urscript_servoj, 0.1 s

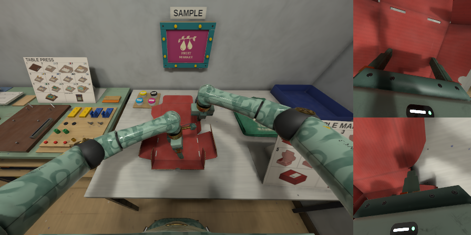R joints 79 21 -86 69 91 -88 77, 602 -129 875, 22 0 -98, -1 -100 0, 0. L joints 59 11 -74 81 86 -94 2, 457 -24 817, 0 -23 -97, -100 1 0, 99. Torso joints 339. Base. Head 0 47. Camera 144 0 1375, 69 0 -73, 0 -100 0
servoj([1.3748, 0.3628, -1.4990, 1.2097, 1.5886, -1.5308, 1.3466]) # right
rq_move(255) # right
servoj([1.0235, 0.1924, -1.2836, 1.4195, 1.5064, -1.6472, 0.0313]) # left
rq_move(24) # left
set_torso([0.339])
set_base([0.000, 0.000, 0.0000])
set_head([-0.0016, 0.8158])

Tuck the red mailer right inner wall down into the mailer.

servoj([1.3854, 0.4520, -1.5231, 1.4356, 1.5553, -1.5644, 1.5031]) # right
servoj([1.0107, 0.1874, -1.2877, 1.3990, 1.4819, -1.6274, 0.0104]) # left
set_torso([0.338])
set_base([0.000, 0.000, -0.0003])
